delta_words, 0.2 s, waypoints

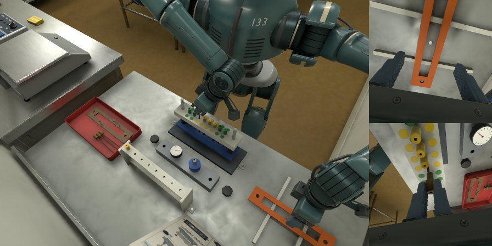R 17 543 448, -33 91 27, -63 0 -78, 11. L 272 628 151, -2 100 0, -63 -1 -77, 79. Base. Camera 730, -5 81 59, 100 6 0

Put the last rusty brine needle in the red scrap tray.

R up 50 tipaway 0 close 11 L left 1 tipright 1 B500500500
